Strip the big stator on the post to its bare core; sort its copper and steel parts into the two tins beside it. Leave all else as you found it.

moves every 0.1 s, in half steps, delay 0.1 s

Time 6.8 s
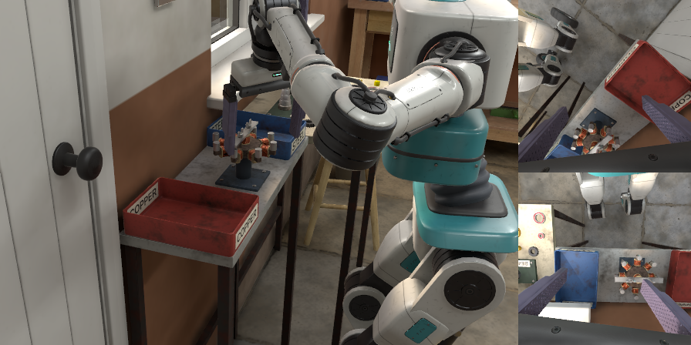C527 R518589573500600500452500412128e554531640 L505614502496597525412508453128e532571417

R469524478500588500500e492482469
R468524476500588502500e490486469
R466526476498588502500e488488469
R467526478498588500500e487488467
R469526478500588500500
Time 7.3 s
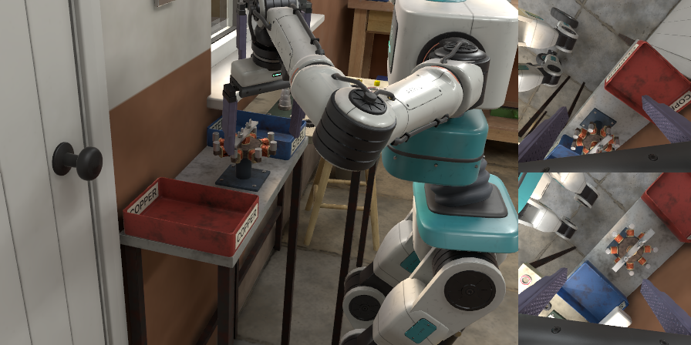C527 R509597567500600500402500478128e550527631 L505614502495597525412508453128e532572418

R468526476500588502500
R468524476500588502500
R469524478500586500500e491490461
R471524480498580500500
R475520483500568502500
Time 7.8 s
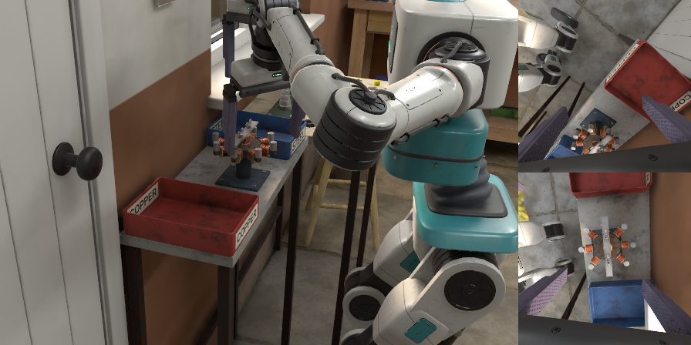C527 R500604561501600500418500558128e546524620 L505614502496597525412508453128e532572418

R486510490500540502500
R495502497
hold
hold
R510514497500530500460 L500500500500500500460
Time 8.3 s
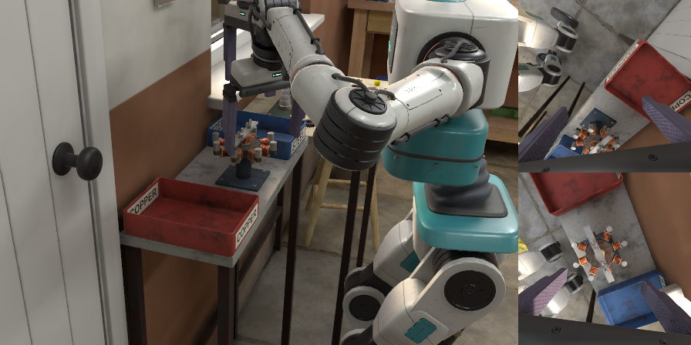C527 R498606559500600500435500576128e545524616 L505614502496597525412508453128e532572418

R517528494500562500460 L500500500500500500460
R514534496500574500460e510484483 L500500500500500500460
R506536499500578500500e507484479
R496540501500580500460e501492476 L500500500500500500460
R488542504500576500460e495498476 L500500500500500500460
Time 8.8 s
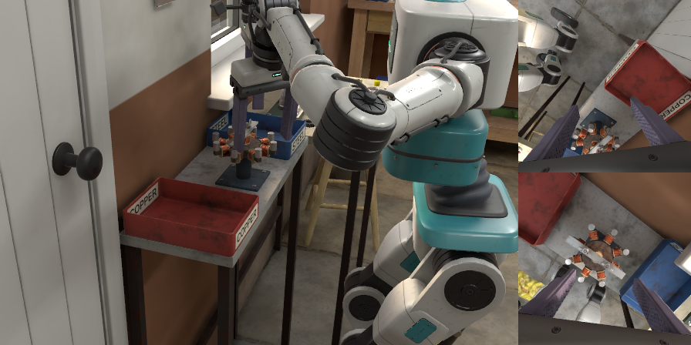C527 R500614558500600500491500600089e547521612 L505614502496597525412508453079e532572418

R486548504500558500460e486512484 L500500500500500500472
R490554503500536500460e478526499
R494548503500516500466e478528505
R498536500e486518502
R500518500e494506499
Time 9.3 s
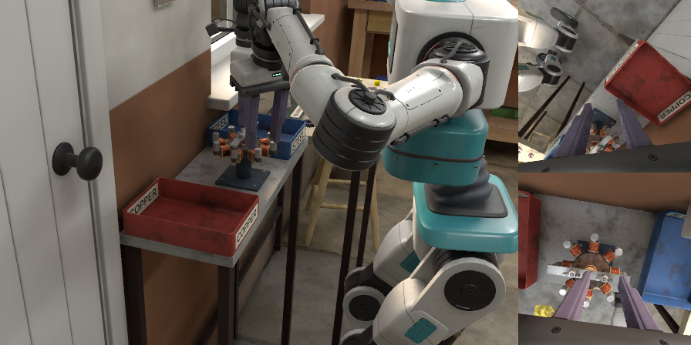C527 R498627559500600500529500596048e543525609 L505614502496597525412508453042e532572418

hold
R500500500
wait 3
R500500500500500500460
R500500500500500500460
R500500500500500500460
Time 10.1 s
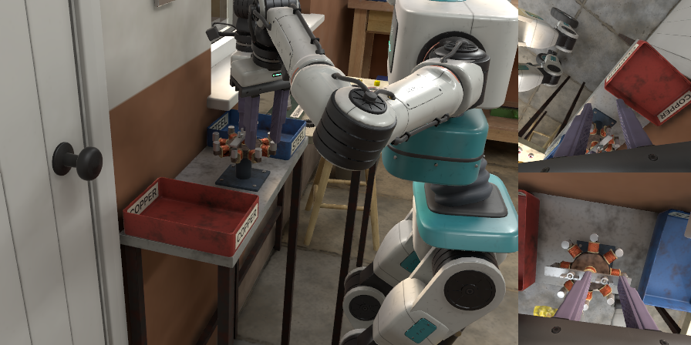C527 R498628559500600500529500596045e542526609 L505614502496597525412508453042e532571417

R500500500500500500466
hold
hold
R500500500500486500500
R500500500500460500500
R500500500500432500500
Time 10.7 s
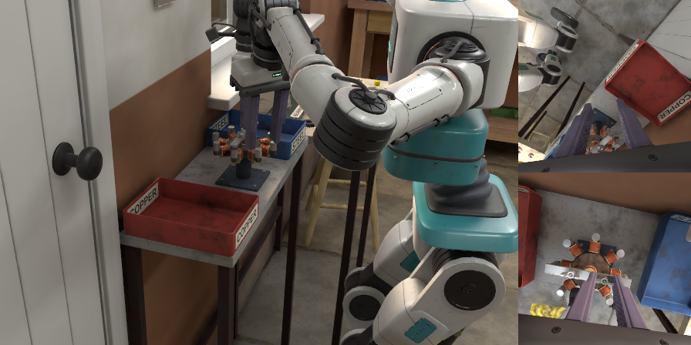C527 R498628559500600500521500598029e542526609 L505614502496597525412508453042e532571417

R500500500500408500500
R500500500498406500500
R500500500498420500500
R500500502500448500500
R500500502500478500500
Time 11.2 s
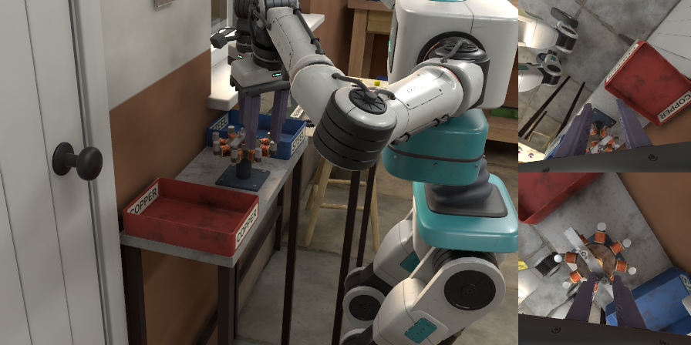C527 R498628559500600500447500585029e539532615 L505614502495597525412508453042e532571417

hold
R500500502500500500500
hold
R500500502500502500517
hold
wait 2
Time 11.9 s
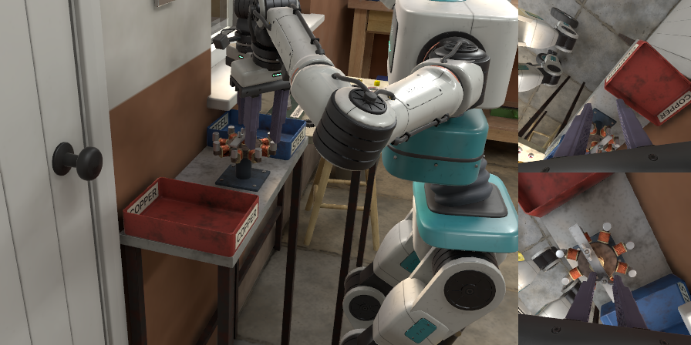C527 R498628559500600500442500582029e539533616 L505614502496597525412508453042e532571417

L500500500
hold
R493500495e501496490
R481500491
R475500493
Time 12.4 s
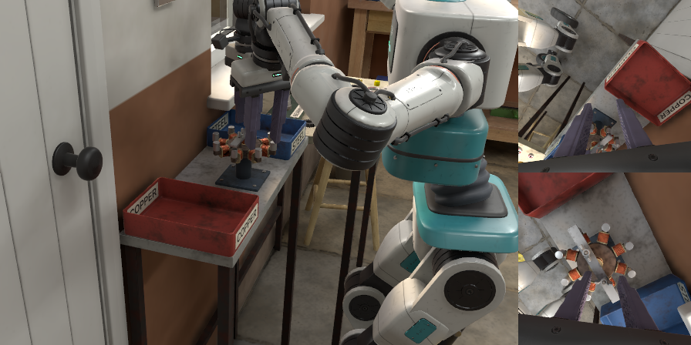C527 R497628559500600500443500582046e539533615 L505614502495597525412508453042e532572417

R480500503
R494500513
R515500518
R527500522
R530500526
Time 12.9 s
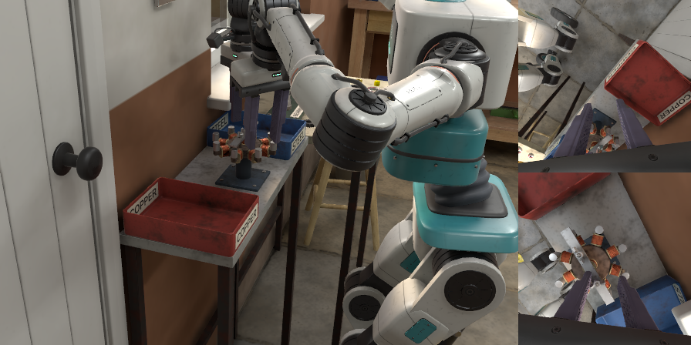C527 R496628561500600500443500582046e538534615 L505614502496597525412508453042e532572417

R520500528
R504500532
R490500532
R478500527
R469500512
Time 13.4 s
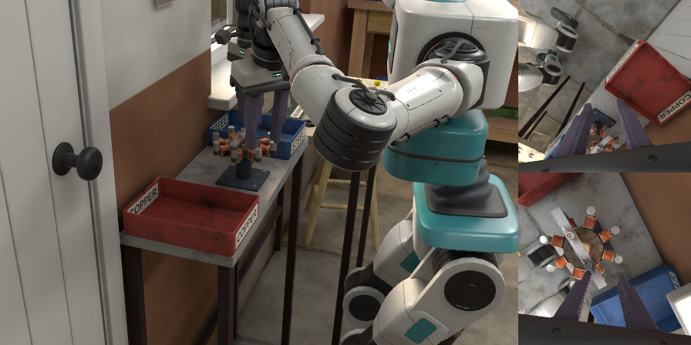C527 R498628569500600500443500582046e542533623 L505614502495597525412508453042e532572417

R467500494
R469500482
R468500476
R478500473
R496500468
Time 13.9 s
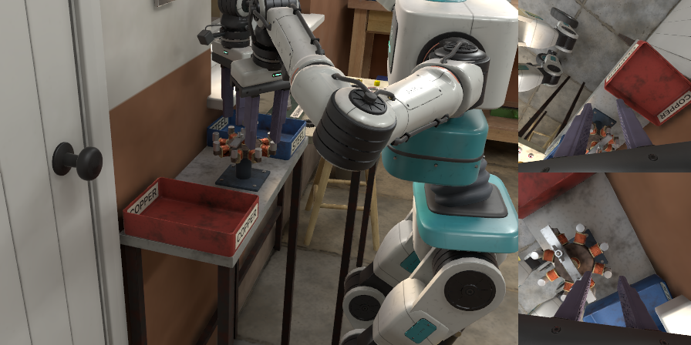C527 R489628566500600500443500582046e538536619 L505614502495597525412508453042e532572417

R512500468
R522500473
R528500486
R533500506
R533500518e517482522
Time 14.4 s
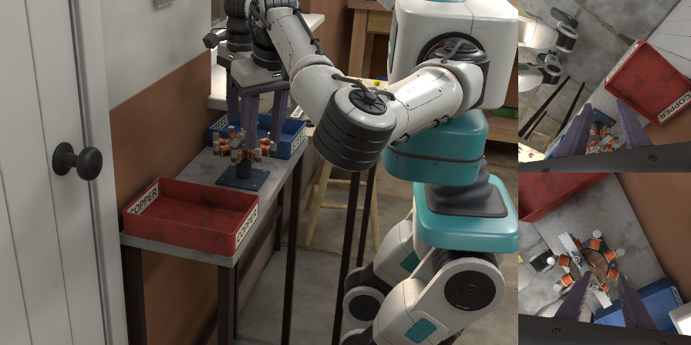C527 R494628560500600500443500582046e537535615 L505614502496597525412508453042e532572417

R532500524e517484524
R522500527e516490526
R504500532e511498525
R488500532
R478500527
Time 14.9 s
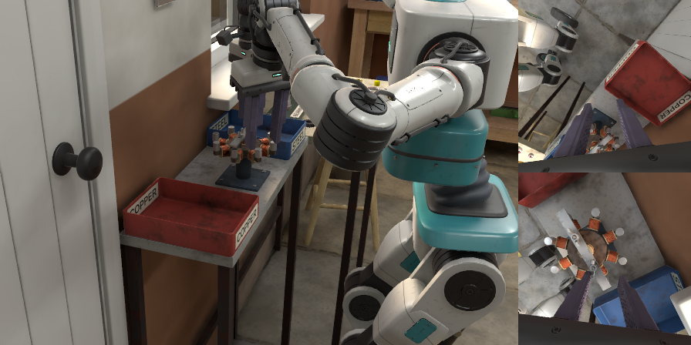C527 R499628567500600500443500582046e542532621 L505614502496597525412508453042e532572417

R478500519
hold
hold
R500500500
hold
R491500495
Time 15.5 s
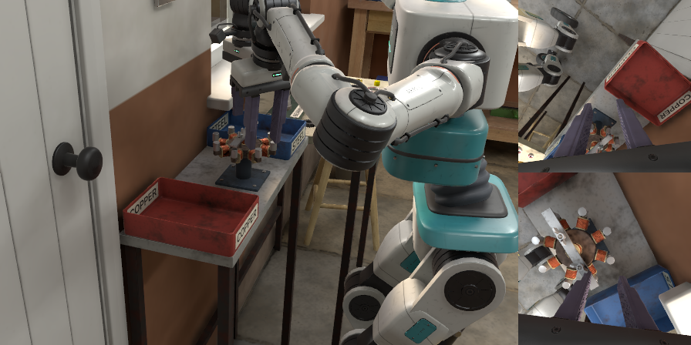C527 R495628570500600500443500582046e542533623 L505614502495597525412508453042e532572417

R480500487
R471500478
R468500474
R478500473
R494500471
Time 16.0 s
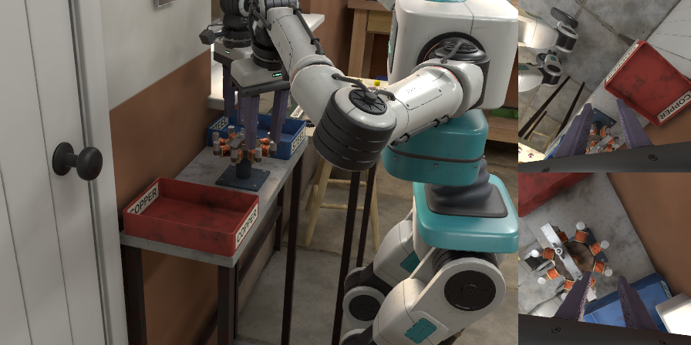C527 R490628567500600500443500582046e538536618 L505614502495597525412508453042e532572418

R510500468
R522500473
R530500486
R533500506
R533500520
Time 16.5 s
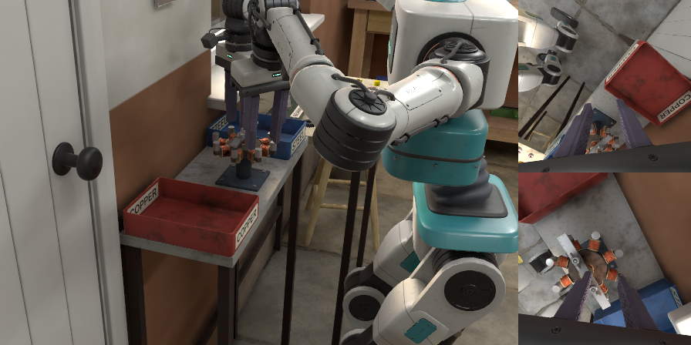C527 R493628560500600500443500582046e538535615 L505614502496597525412508453042e532572418

R532500524
R520500528
R504500532e511496523
R490500532e506500517
R478500527e499506510
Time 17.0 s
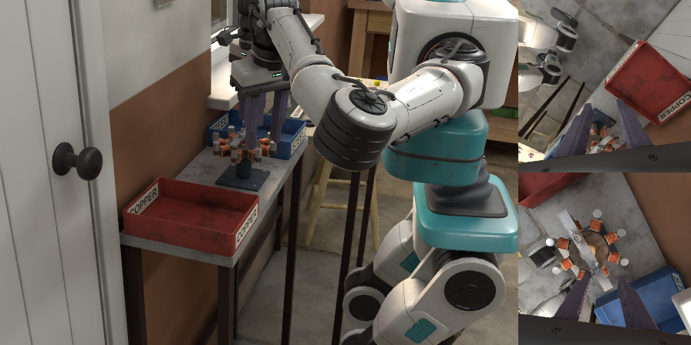C527 R499628566500600500443500582046e542532622 L505614502496597525412508453042e532572417

R470500514e494510497
R467502494
R467500482
R468500476
R478500473
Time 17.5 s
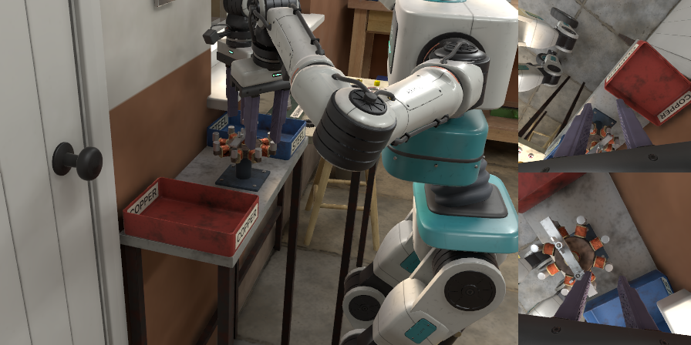C527 R491628568500600500443500582046e539535620 L505614502495597525412508453042e532572418

R496500468
R511500466
R522500473
R531500488
R533500506
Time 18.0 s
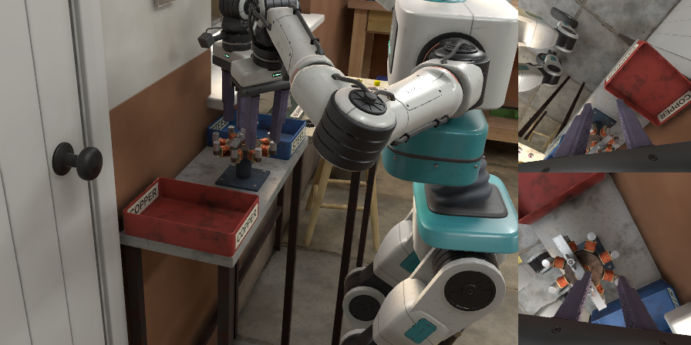C527 R491629560500600500443500582046e537535614 L505614502495597525412508453042e532572418

R529500508
R522500495
R512500486
hold
R502500498
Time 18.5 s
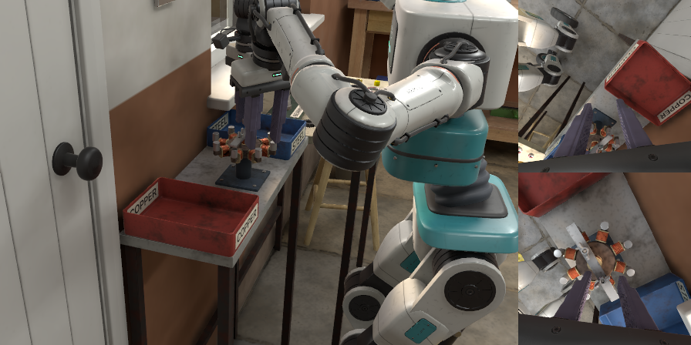C527 R498628559500600500443500582046e539533616 L505614502496597525412508453042e532572418

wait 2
R500500500500500500460
R500500500500500500460
R500500500500500500460
hold
R500500500500500500462
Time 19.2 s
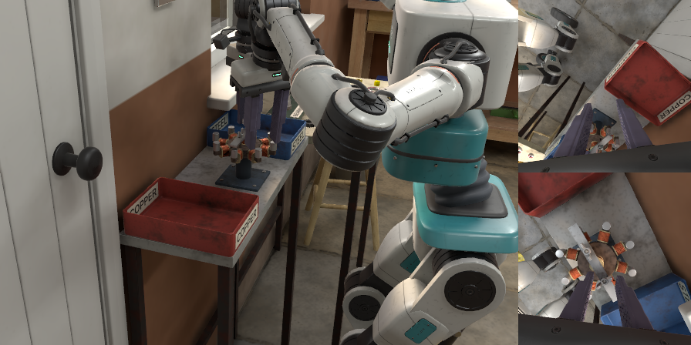C527 R498628559500600500443500582027e539533616 L505614502495597525412508453042e532572418

hold
hold
hold
R500500500500486500500
R500500500500464500500
R500500500500440500500
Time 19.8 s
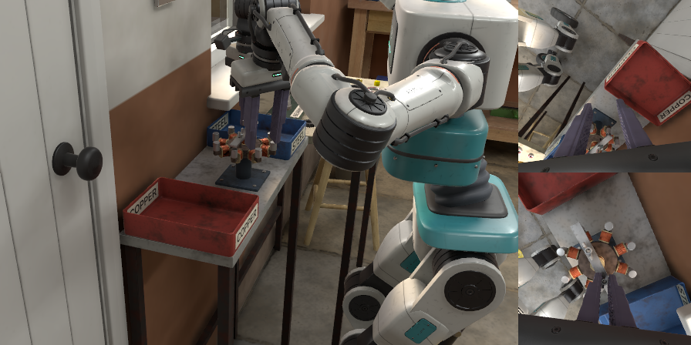C527 R498628559500600500437500577012e539533616 L505614502495597525412508453042e532572418

R500500500500420500500e493516511
R500500500500408500500
R500500500500404500500
R500500500500406500500
R500500500500406500500e495518511
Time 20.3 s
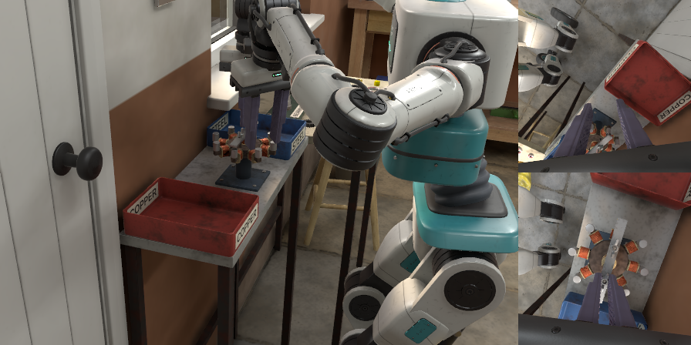C527 R498628559500600500400500508012e537538619 L505614502495597525412508453042e532572417

R500500502500414500500
R500500502500430500500
R498498500500452500500
R498494500500478500500
hold
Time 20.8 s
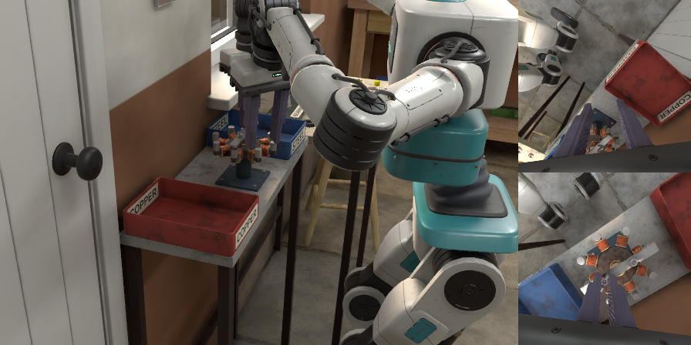C527 R498628559500600500416500446012e536543622 L505614502495597525412508453042e532572417

R500496500
hold
hold
hold
R507482519500514500500
R514468541500532500500e527472533
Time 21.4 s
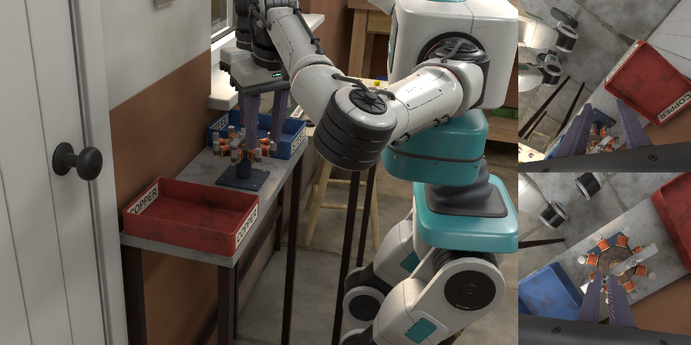C527 R498627559500600500416500446012e536543622 L505614502495597525412508453042e532572417

R526480569500552500500e542470555
R534506588500568498500e548482568
R537532596500574498500
R535548592502572498500
R531562577502562498500
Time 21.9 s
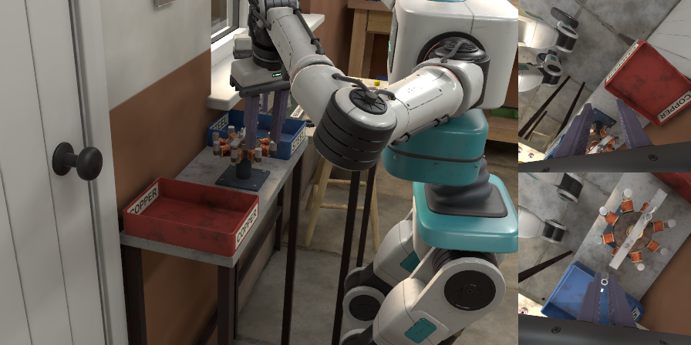C527 R505626578499600499400499495012e547538638 L505614502496597525412508453042e532572417

R524572559502548500500
R513574537500528500500
R506570515500512500500
R501566506e482544502
R500560500e484544504
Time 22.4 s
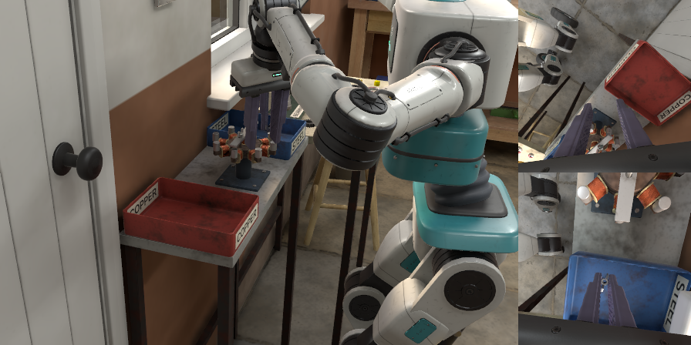C527 R511645592500600500405500533012e551545646 L505614502495597525412508453042e532572417

R500548500
R500534500
R500516500
R500504500500502500500
hold
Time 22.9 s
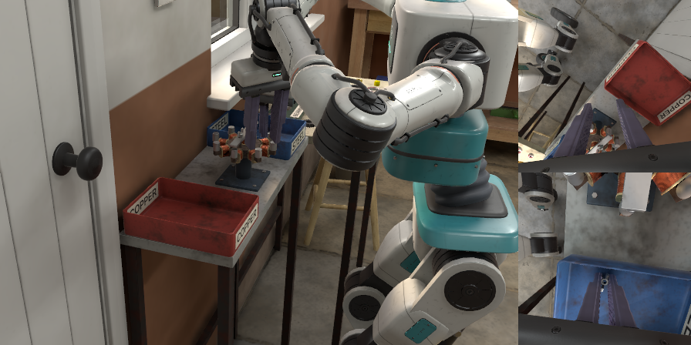C527 R511657592500600500405500533012e548553646 L505614502495597525412508453042e532572417

hold
R500500498500500500534
hold
hold
hold
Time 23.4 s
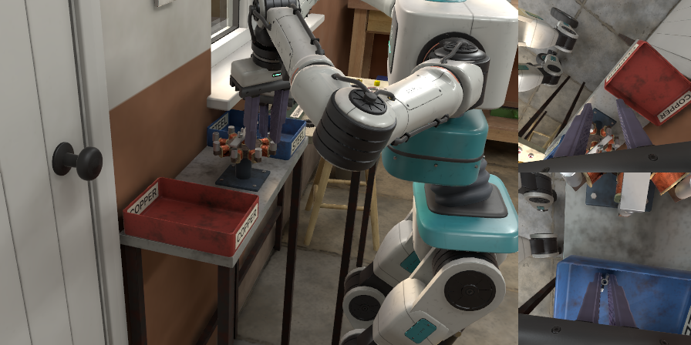C527 R511657592500600500406500534017e548553646 L505614502495597525412508453042e532572417

hold
hold
R500484500
R500458500
R500428498500502500500
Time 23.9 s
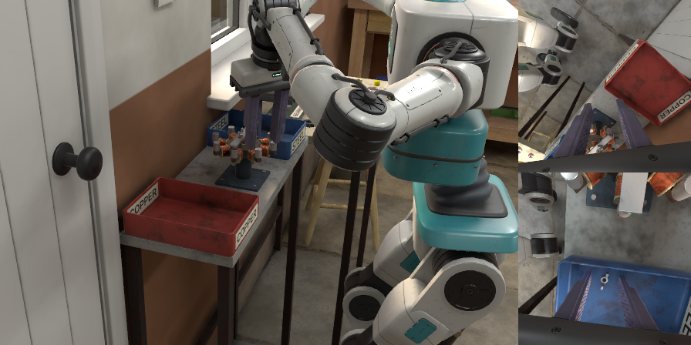C527 R511654592500600500406500534046e548552647 L505614502496597525412508453042e532572417

R499406494500506500500
R497398478500520500500e514446486
R494402454500540498500
R489412435500556498500
R483428424500568500500
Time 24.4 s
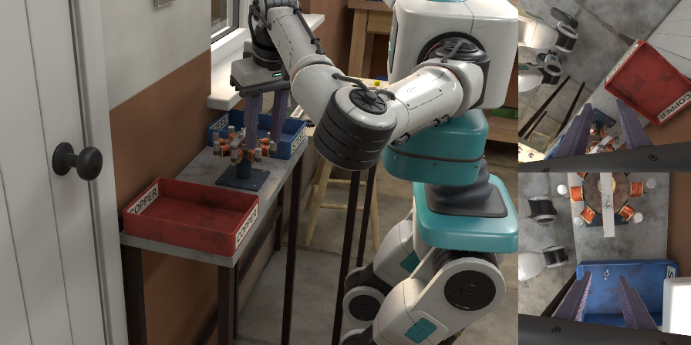C527 R509629585500600499416500554046e552540645 L505614502495597525412508453042e532572418

R479448418500574500500
R476470414500578498500e468464416
R470488415500580500500e469472409
R464496418500580500500e471484409
R461500419500578500500
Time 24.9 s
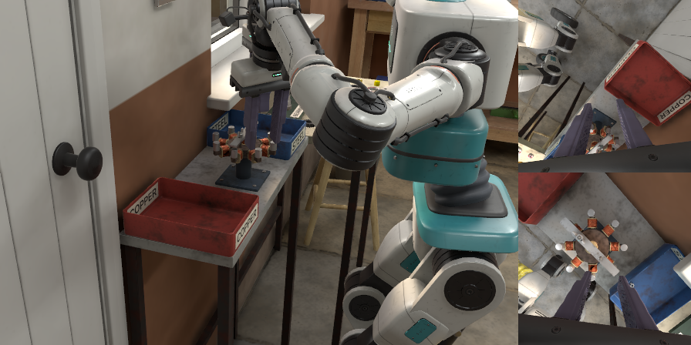C527 R503619562500600500473500596046e544529623 L505614502496597525412508453042e532572418

R459502419500578500500
R465516434498564502500
R476536461498540502500
R488544484500518502500
R495540497
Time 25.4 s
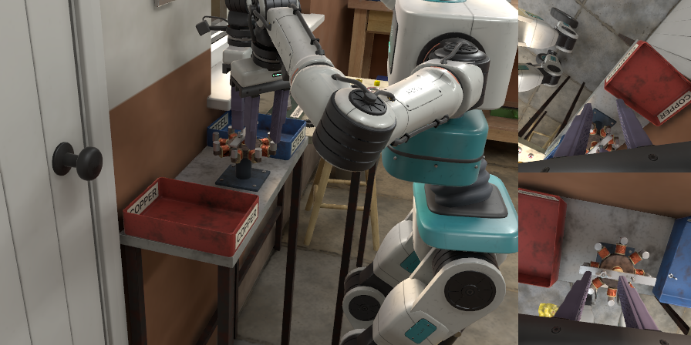C527 R494624545501600500528500596046e538531602 L505614502495597525412508453042e532572418

R500526500498500500500
R500512500498500500500
hold
hold
hold
R500500502500500500460
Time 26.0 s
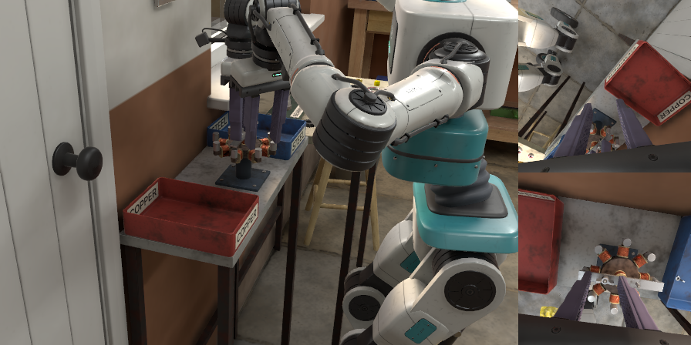C527 R494628545500600500529500596046e536533601 L505614502495597525412508453042e532572418

R500500502500500500460
R500500500500500500460
hold
R502500500500500500460
hold
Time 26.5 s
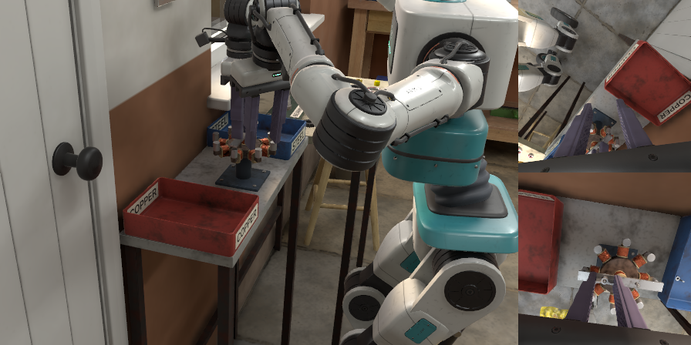C527 R494628545500600500529500596029e536533601 L505614502496597525412508453042e532572418

R502500500500486500500
R502500500500460500500
R502500500500430500500
R502500500500408500500
R502500502500406500500
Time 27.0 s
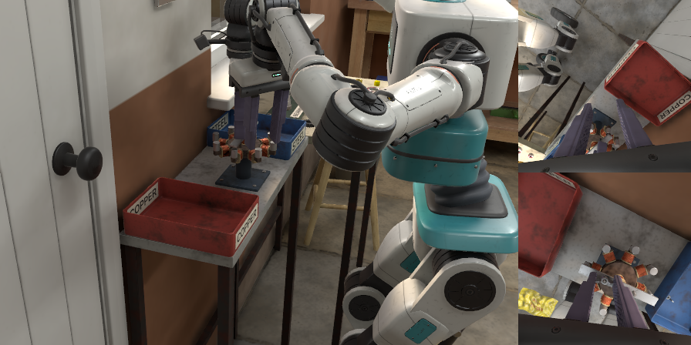C527 R494628545500600500491500600029e535535603 L505614502496597525412508453042e532572417

R502500502500420500500e493512509
R502500502500446500500
R500500502500476500500
hold
hold
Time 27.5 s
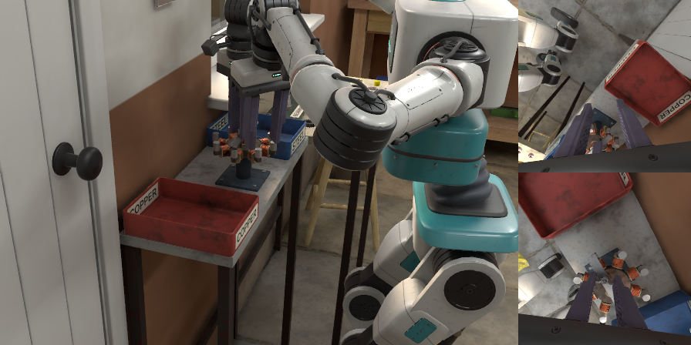C527 R494628545500600500443500582029e533539605 L505614502496597525412508453042e532571417

R500500502500500500517
hold
hold
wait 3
R502500500
R513500504
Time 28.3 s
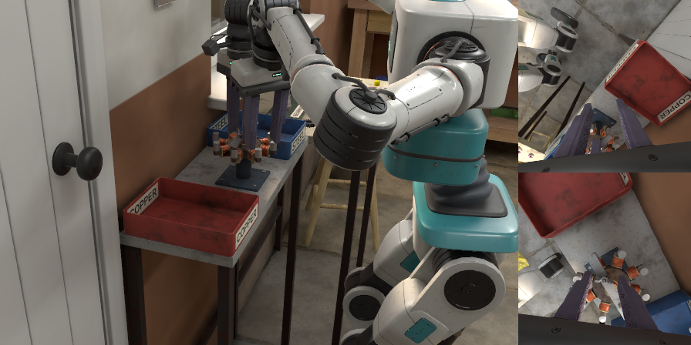C527 R494628545500600500443500582046e533539606 L505614502495597525412508453042e532571417

R523498509
R523498503
R515500494
R498502482
R479500477
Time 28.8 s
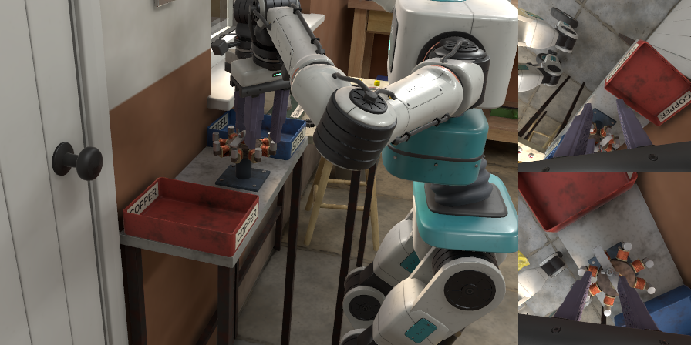C527 R498628546500600500443500582046e535537607 L505614502495597525412508453042e532571417

R470500476
R472500476
R486500472
R504500467
R518500469
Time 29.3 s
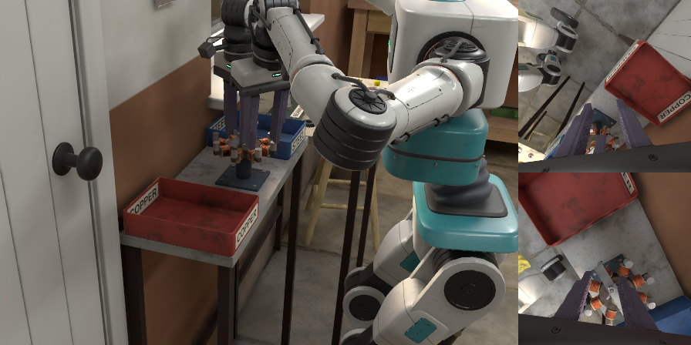C527 R493628539500600500443500582046e532541600 L505614502495597525412508453042e532571417

R527500476
R532500496
R532500514
R531500522500500500500
R528500526
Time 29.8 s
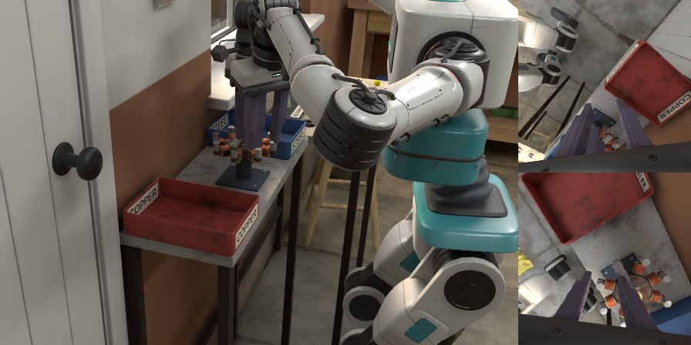C527 R500628535500600500443500582046e533538599 L505614502496597525412508453042e532571417

R512500531
R496500533
R484500528
R475500522
R468500504
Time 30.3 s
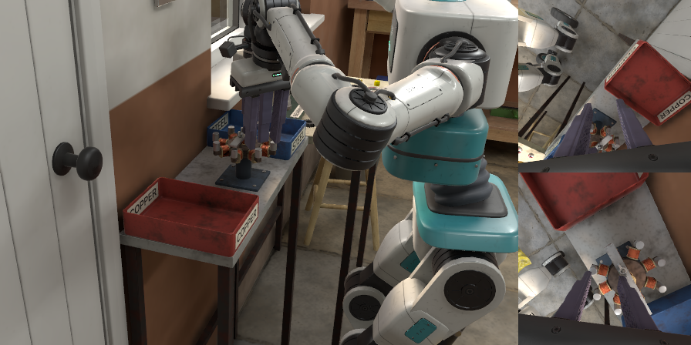C527 R502628543500600500443500582046e535537607 L505614502495597525412508453042e532571417

R466500489
R467500478
R472500474
R488500469
R504500467
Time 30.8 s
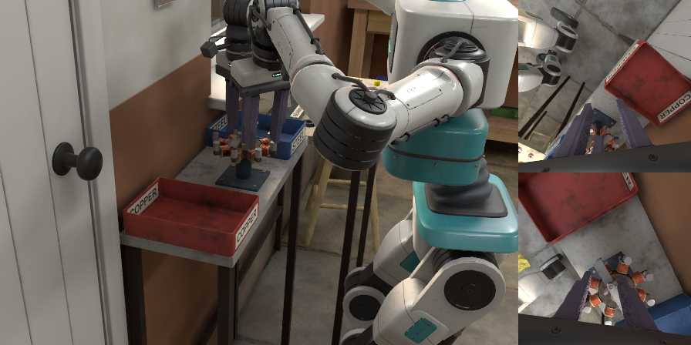C527 R493628541500600500443500582046e532541601 L505614502495597525412508453042e532571417

R516500470
R523500477
R518500487
hold
hold
